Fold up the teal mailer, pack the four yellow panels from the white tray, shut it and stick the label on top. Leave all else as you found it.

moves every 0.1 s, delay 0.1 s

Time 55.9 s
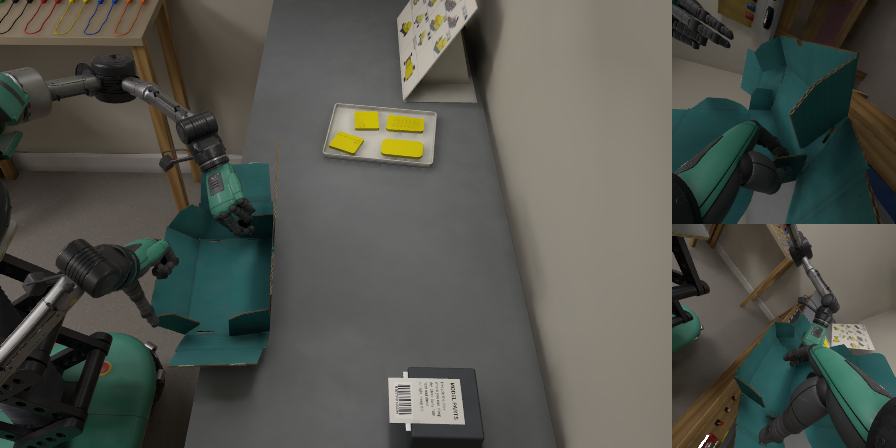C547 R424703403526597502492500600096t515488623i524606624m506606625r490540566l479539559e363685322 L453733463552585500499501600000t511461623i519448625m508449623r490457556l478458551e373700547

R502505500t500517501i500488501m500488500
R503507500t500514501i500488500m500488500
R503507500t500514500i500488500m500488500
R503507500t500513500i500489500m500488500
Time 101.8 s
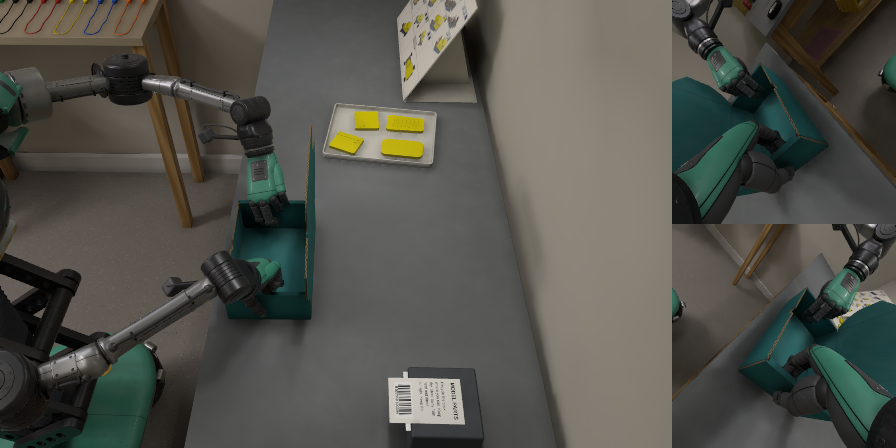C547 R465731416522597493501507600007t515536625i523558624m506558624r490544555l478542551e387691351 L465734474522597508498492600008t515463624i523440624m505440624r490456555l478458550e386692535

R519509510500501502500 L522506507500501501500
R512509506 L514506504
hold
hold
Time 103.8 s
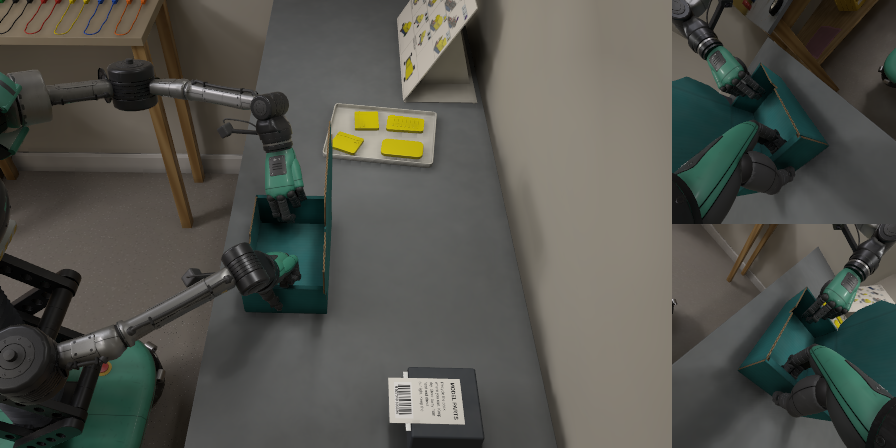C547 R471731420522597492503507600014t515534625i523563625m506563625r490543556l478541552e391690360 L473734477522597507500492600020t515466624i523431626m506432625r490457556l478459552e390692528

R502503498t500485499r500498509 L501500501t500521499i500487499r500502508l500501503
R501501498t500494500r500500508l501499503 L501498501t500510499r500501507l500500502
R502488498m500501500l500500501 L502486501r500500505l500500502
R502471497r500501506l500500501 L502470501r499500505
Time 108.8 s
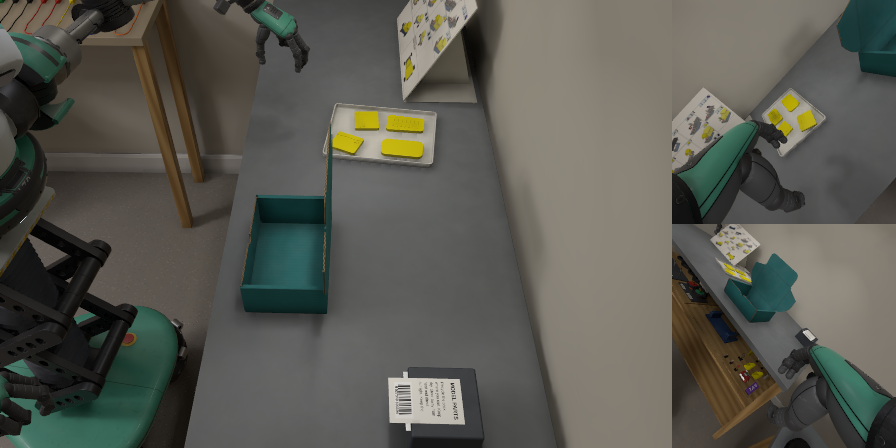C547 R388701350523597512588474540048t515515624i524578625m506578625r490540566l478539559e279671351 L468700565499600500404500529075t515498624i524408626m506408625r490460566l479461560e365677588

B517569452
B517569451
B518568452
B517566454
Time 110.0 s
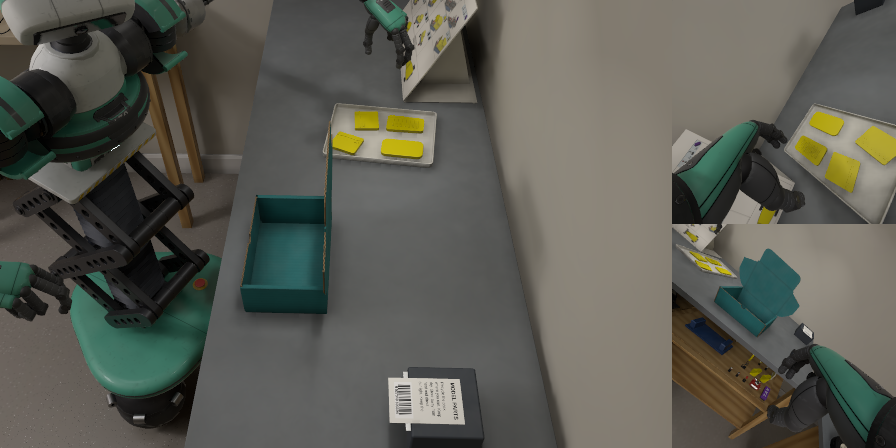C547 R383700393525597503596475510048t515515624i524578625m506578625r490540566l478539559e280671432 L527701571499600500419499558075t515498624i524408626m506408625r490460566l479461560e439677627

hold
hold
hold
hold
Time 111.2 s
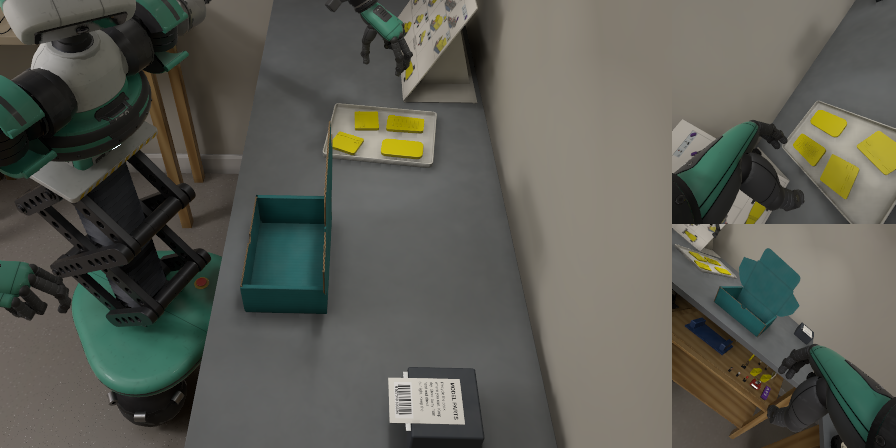C547 R383701393525597503596475509048t515515624i524578625m506578625r490540566l478539559e280671434 L524707569500600500411500545069t515494624i524410626m506410625r490460566l479460559e438677629

L481542484500469499500t500502500i500501500m501500500r500500501l500500501
L482542485499471498500m500499500
L488537490499480499500m500499500
L494529495499489500500
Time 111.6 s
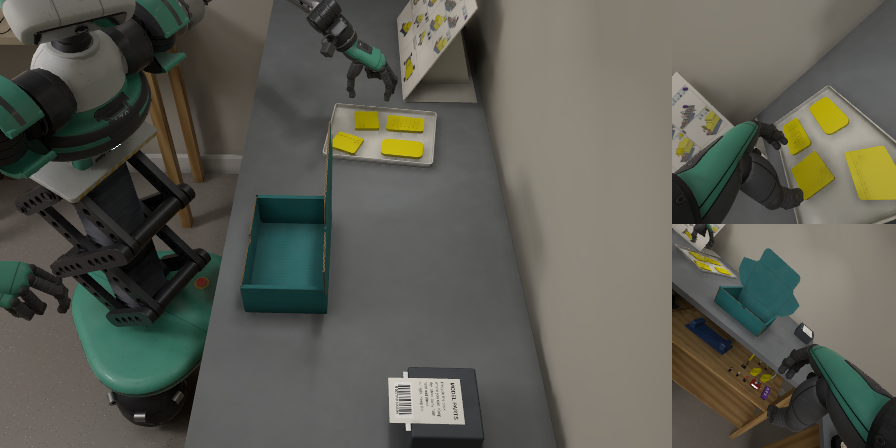C547 R382701393525597503596475509048t515515624i524578625m506578625r490540566l478539559e280671434 L518722563502600500401502510068t515494625i524411626m507411625r490460566l479461560e436678630

L498516498500496500500
L499506499
L500500500500500500500
hold
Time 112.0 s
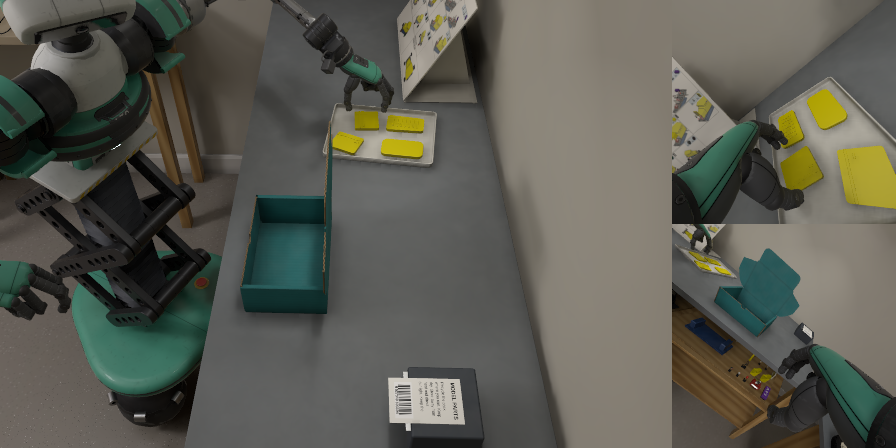C547 R382701393525597503596475509048t515515624i524578625m506578625r490540566l478539559e280671434 L516730562502600500400502500070t515495624i524411626m506411625r490460567l479461560e438679629

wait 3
L500499500
hold
L500499500
hold
hold
L500504500
L500508500
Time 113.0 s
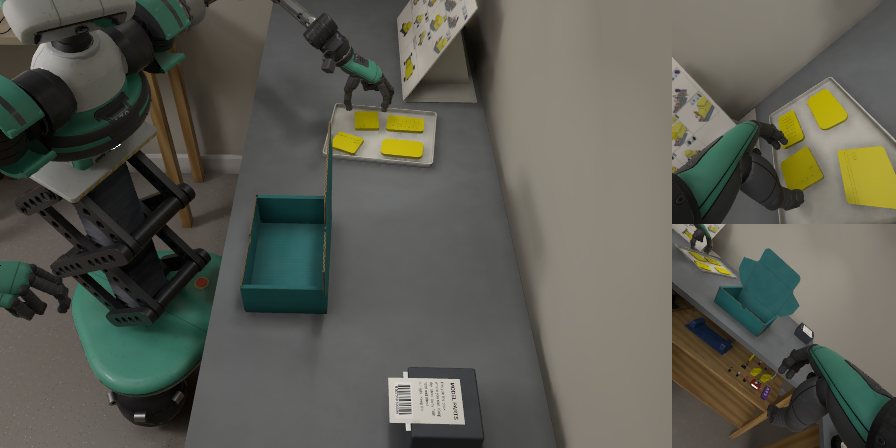C547 R382701393525597503596475509048t515515624i524578625m506578625r490540566l478539559e280671434 L516730562502600500400502500070t515495624i524411626m506411625r490460567l479461560e438679629

L501512500
L501514500
L500515501
L500514501
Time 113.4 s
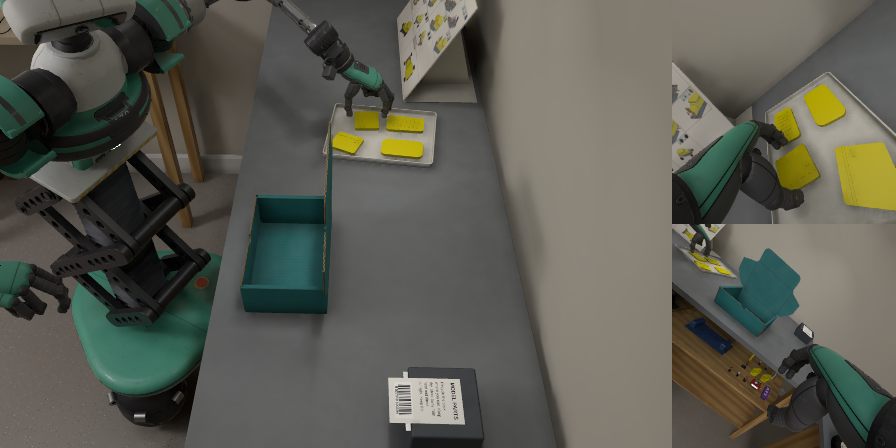C547 R382701393525597503596475509048t515515624i524578625m506578625r490540566l478539559e280671434 L516734562502600500400502500070t515495624i524411626m506411625r490460567l479461560e438680629

L500511501
L500508500
L500504499
hold
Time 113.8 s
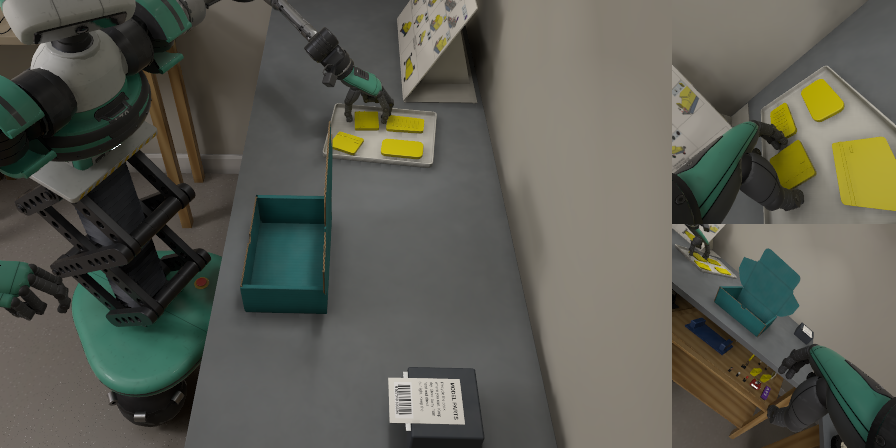C547 R382701393525597503596474509048t515515624i524578625m506578625r490540566l478539559e280671434 L516739562502600500400502500070t515496624i524411626m506411625r490460567l479461560e438681629

Lt500499500
hold
Lt501497500i500502500m500503500
L500504500t501491500i500508500m500508500
L500505500t501488500i500511500m500512500
Lt501487500i500511500m500512500
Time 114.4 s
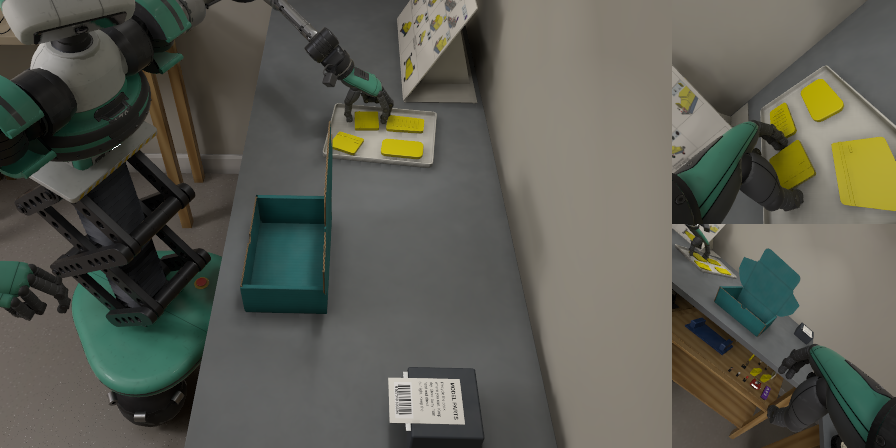C547 R382701393525597503596474509048t515515624i524578625m506578625r490540566l478539559e280671434 L516739562502600500400502500067t514495624i524413626m506414625r490460567l479461560e438681629

Lt501487500i500505500m500505500
Lt501498500i500501500m500501500r500500499
Lt501491500i500503499m500503499r500500498l500500499
Lt501483499i499507499m500507498r500500497l500500497
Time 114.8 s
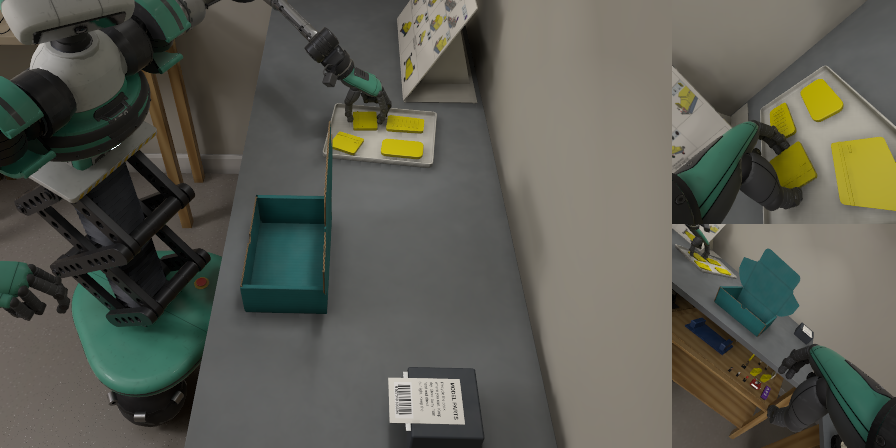C547 R382701393525597503596474509048t515515624i524578625m506578625r490540566l478539559e280671434 L516739562502600500400502500057t514493624i524421626m506421626r490460566l479461560e438681629

Lt502478499i499509499m500509498r500500497l501500497
Lr500500497
Lt502478498i499509499m499509498r500500497l501499498
Lr500500497l500500498
Lr500500497l500500498
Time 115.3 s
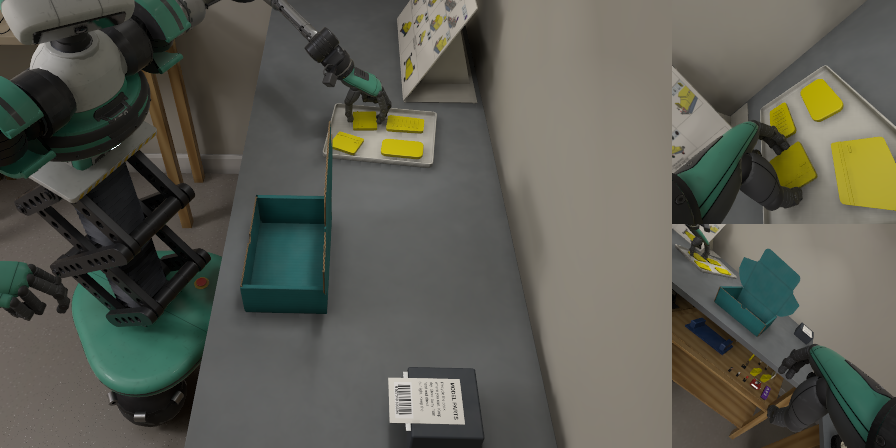C547 R382701393525597503596474509048t515515624i524578625m506578625r490540566l478539559e280671434 L516739562501600500400501500055t514492624i523422625m507422625r490460563l479461557e438681629

Li500509499m500509498r500500497l500500498
hold
Lr500499497l500499498
L500502501
L500486500
L499467499500503499500t501478498r499499499l500499498
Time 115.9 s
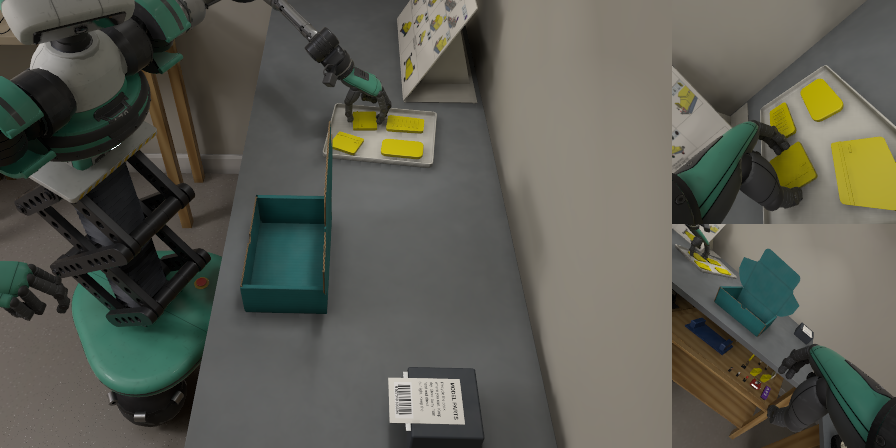C547 R382701393525597503596474509048t515515624i524578625m506578625r490540566l478539559e280671434 L516739562501600500400501500055t514492624i524422625m506422625r490459558l479460553e438681629

L494456494500513499500
L488460489500524499500
L486470485500531500500r500499499
L486480485500532500500
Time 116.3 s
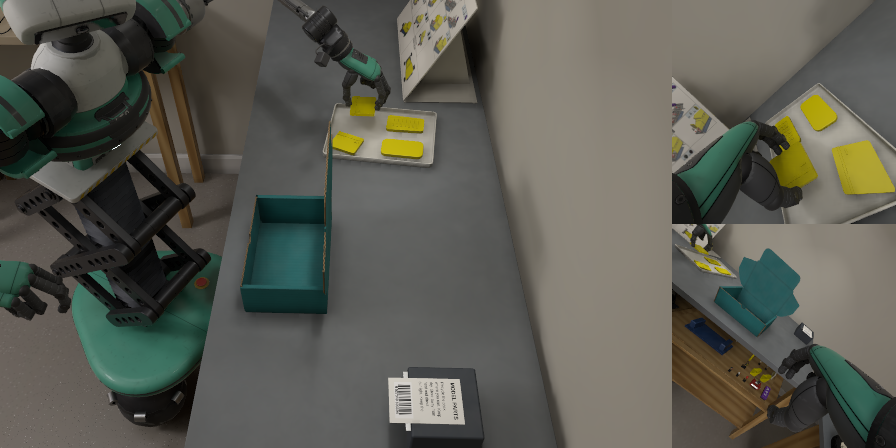C547 R382700393525597503596474509048t515515624i524578625m506578625r490540566l478539559e280671434 L514724559502600500402502517055t515492624i524422625m506422625r490458557l478458551e436678631

L486485484500533500500
L485486484500533500500
L484486482500533500500
L481487479500532500500
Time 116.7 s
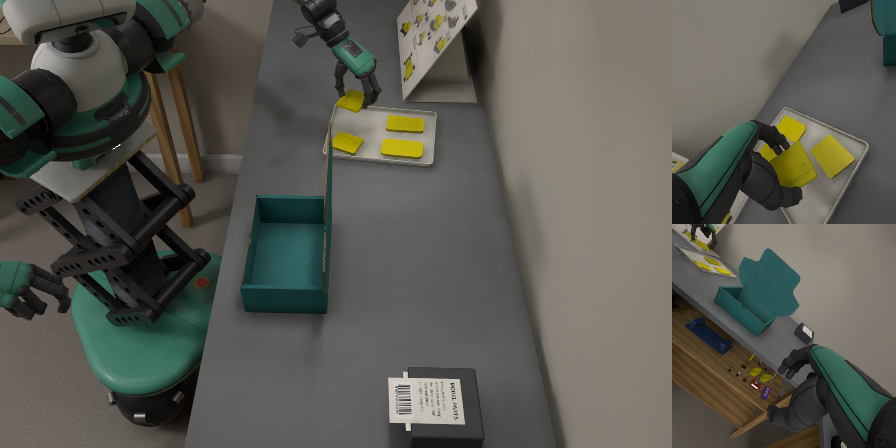C547 R382701393525597503596475509048t515515624i524578625m506578625r490540566l478539559e280671434 L508717553502600499420502560055t515492624i524422625m506422625r490458556l478458551e434677632

L476489473500532500500
L469491467500532501500
L462494458500529501500
L457497452500526500500
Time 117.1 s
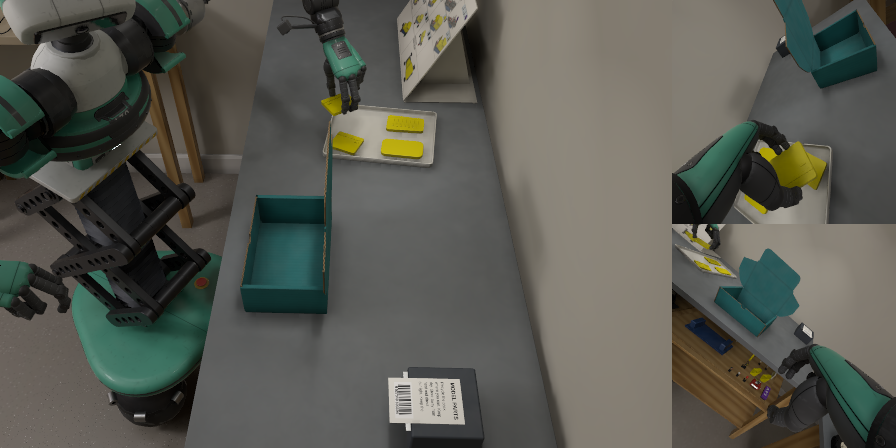C547 R382700393525597503596475509048t515515624i524578625m506578625r490540566l478539559e280671434 L499713542501600499454502589055t515492624i524422625m506422625r490458556l478458551e438678629

L454499449500525500500e524506480
L455499448500524501500e527505475
L463499444499519501500
L473501440499514501500
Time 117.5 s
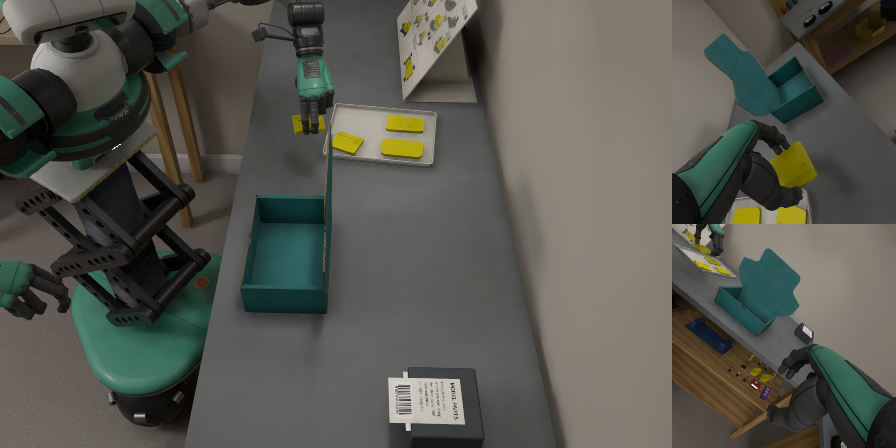C547 R382700393525597503596475509048t515515624i524578625m506578625r490540566l478539559e280671434 L483712524501600499485501599055t515492624i524422625m506422625r490458556l478458551e448680621

L485501435500508500500
L494501432
L499501431e526502436
L500501431e519499437
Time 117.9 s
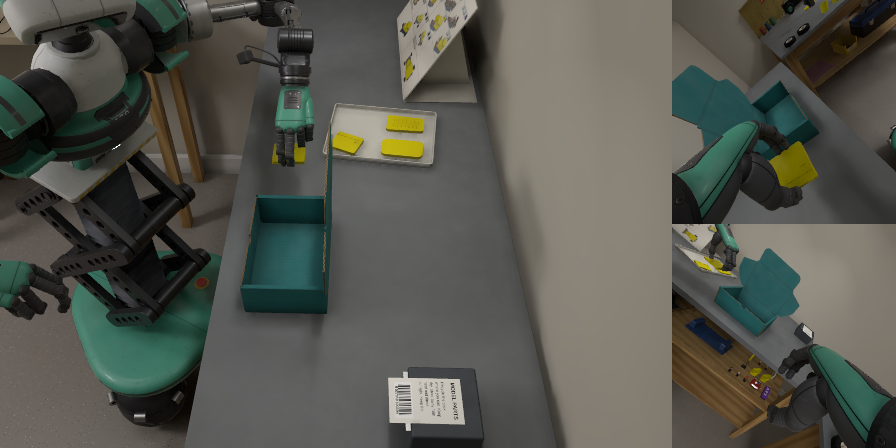C547 R383701393525597503596475509048t515515624i524578625m506578625r490540566l478539559e280671434 L473712495500600499503501600055t515492624i524422625m506422625r490458556l478458551e462684599

L500501431e512498437
L501502432e506498436
L501505433e500499437
L501514438e495502442
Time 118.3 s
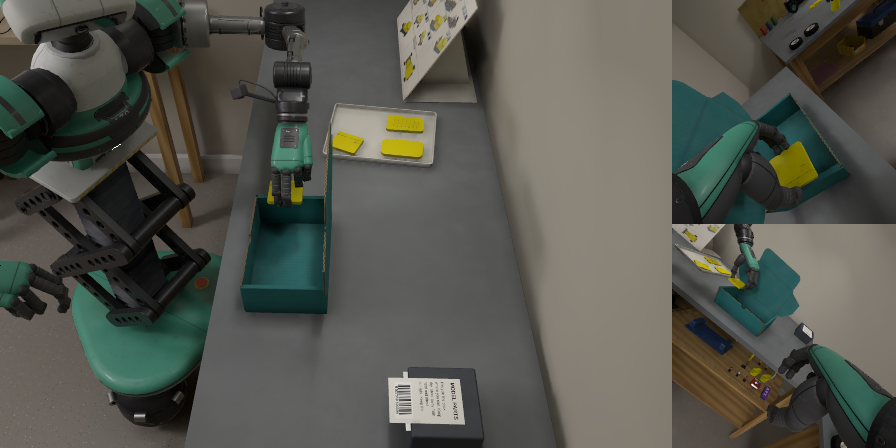C547 R382700393525597503596475509048t515515624i524578625m506578625r490540566l478539559e280671434 L473713466500600499503501600055t515492624i524422625m506422625r490458556l478458551e468683572

L502534458e494512464
L504553481e496522488
L504554497e498525502
L504542501e498519504
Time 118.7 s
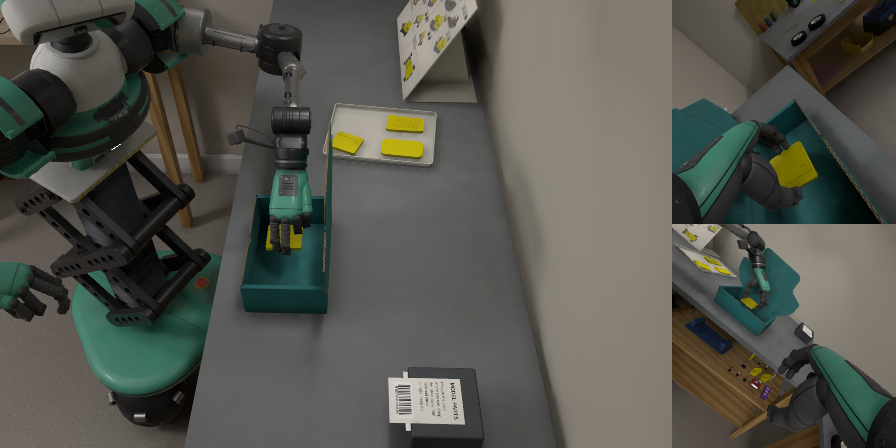C547 R382701393525597503596475509048t515515624i524578625m506578625r490540566l478539559e280671434 L474725448500600499503501600055t515492624i524422625m506422625r490458556l478458551e467688555

L502526501
L501516501499500500500
L500508501
L500505501
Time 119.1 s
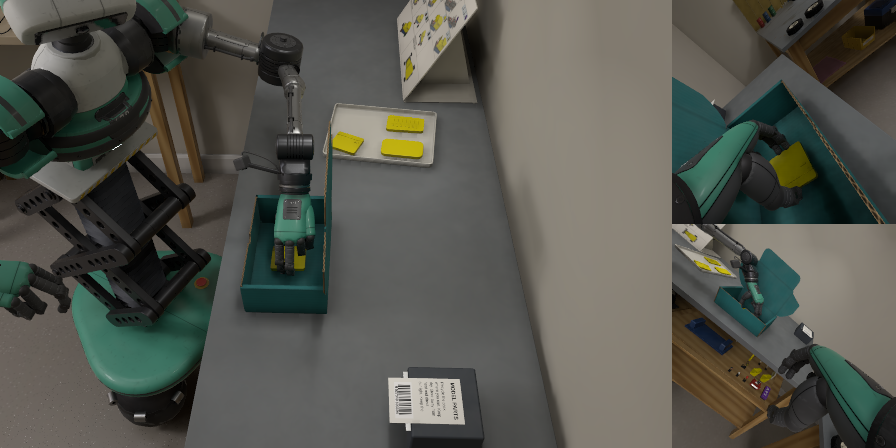C547 R382701393525597503596475509048t515515624i524578625m506578625r490540566l478539559e280671434 L474738448500600498503502600055t515492624i524422625m506422625r490458556l478458551e466693556

L500502500
hold
hold
Lt500484499i499507499m500507499
Lt500495500i500502500m500502500
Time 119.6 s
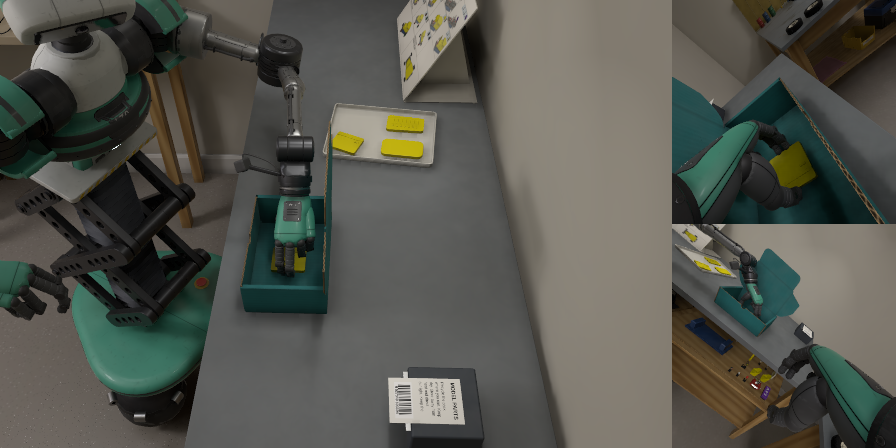C547 R382701393525597503596474509048t515515624i524578625m506578625r490540566l478539559e280671434 L474739448500600498503502600055t515492624i524422625m506422625r490458556l478458551e466694556

Lt500501500i500499500m500499500
Li500499500m500499500
Lt500502500i500498500m500499500
L500501501t500503500i500498500m500498500
Lt500506500i500493500m500493500r500501501l500501501
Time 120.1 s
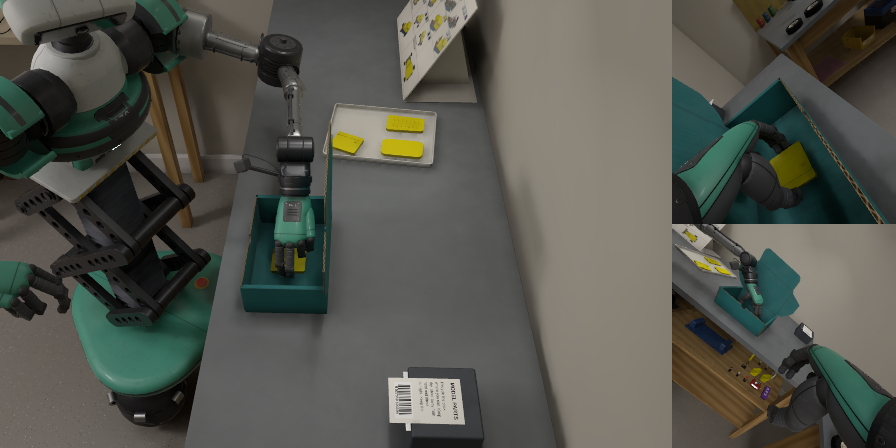C547 R382701393525597503596475509048t515515624i524578625m506578625r490540566l478539559e280671434 L474739448500600498503502600059t515493624i524419626m507420626r490458556l478458551e466694556

Lt500512500i500487500m500486500r500503503
Lt501513500m500488500r500502506l501502505
Lt501511499m500493499l501501504
Ll501502504
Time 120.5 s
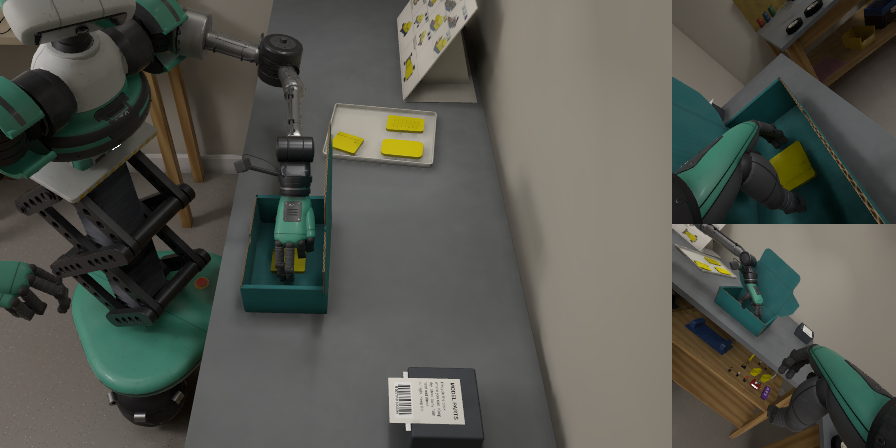C547 R382701393525597503596475509048t515515624i524578625m506578625r490540566l478539559e280671434 L474739448500600498503502600083t515505624i524407626m507408626r490460560l478460554e466694556

L500499500t500497500r500500505l500501505
L500494500t500494500
L500478500t500495501i500499500
L499460501t500493501i499503500m500504500r500499500l500499500
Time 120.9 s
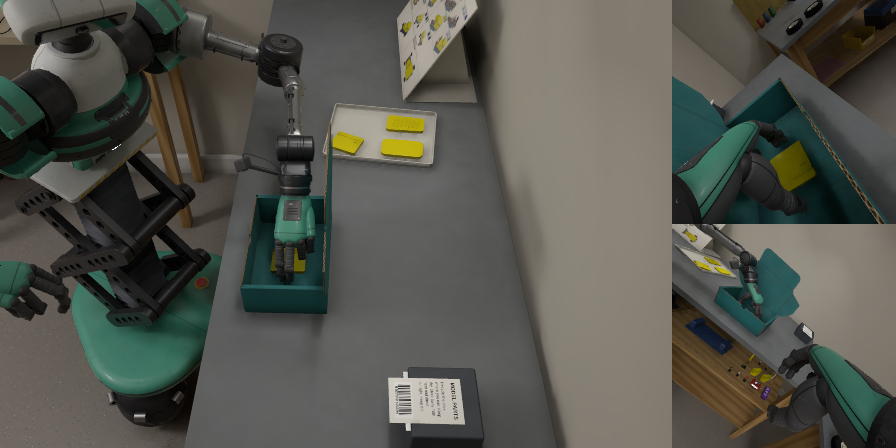C547 R382701393525597503596475509048t515515624i524578625m506578625r490540566l478539559e280671434 L474738448500600498503502600082t515503624i524406626m507406625r490460566l478462559e466694556

L499444507t500488501i499507500m500507500r500500497l501499498
L498441516t500499500i500499500m500501500r500500501l501500500e505473511
L499456537t500502499i500498499m500497500r500500501e506480532
L500476557
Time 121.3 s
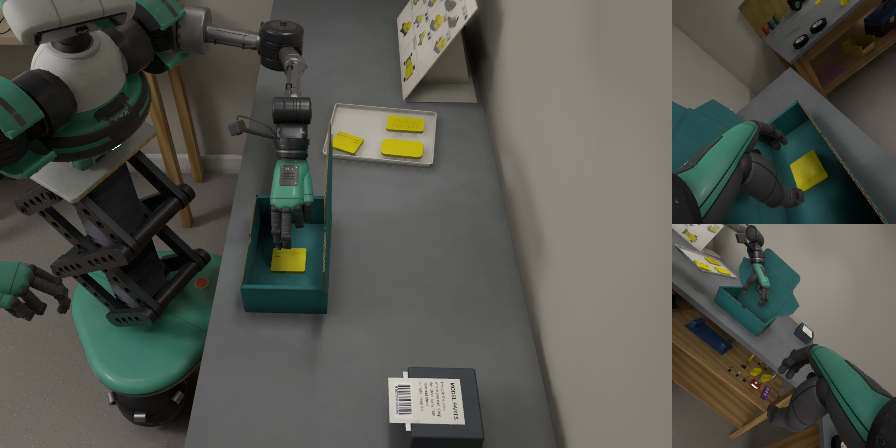C547 R382701393525597503596474509048t515515624i524578625m506578625r490540566l478539559e280671434 L474719451500600498503502600069t515495625i523410626m507411625r490460564l479461558e467686558

L501492569i500499500
L501497571
L500499571
L500499571e481497567
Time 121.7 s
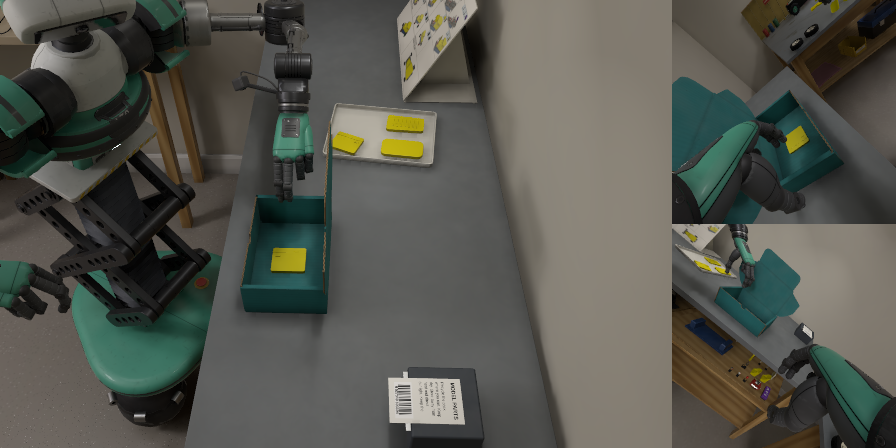C547 R383701393525597503596475509048t515515624i524578625m506578625r490540566l478539559e280671434 L474712476501600497503503600078t515500624i523406625m507407625r490460566l479461559e467685582

L501499571501499500500e474493566
L504499570501497501500
L517500566501491501500
L531500560501484501500
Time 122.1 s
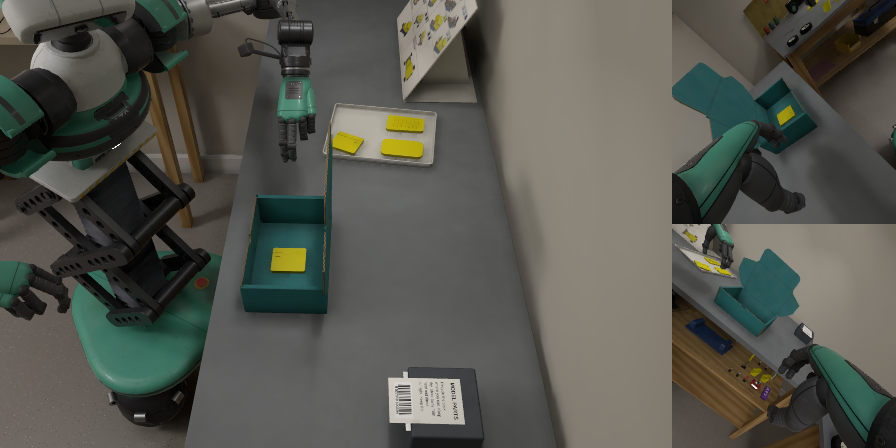C547 R382700393525597503596474509048t515515624i524578625m506578625r490540566l478539559e280671434 L475711508500600497499503600078t515500624i523406626m507407625r490460566l479461559e457683609

L542501552501476501500
L546503544501471501500
L540507534501469500500
L530511526500468500500
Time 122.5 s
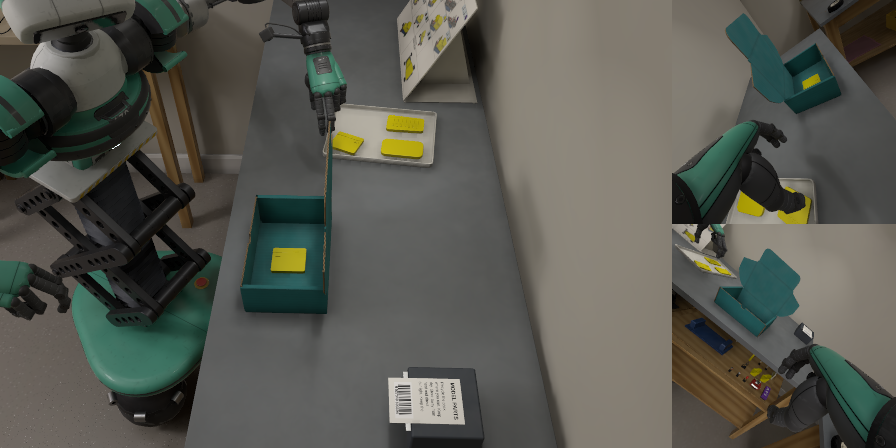C547 R382701393525597503596474509048t515515624i524578625m506578625r490540566l478539559e280671434 L489712527500600498470502595078t515500624i523406626m507407625r490460566l479461559e445680624

L522514519500467499500
L517517515501467499500
L515520512501467500500
L513523511500469500500
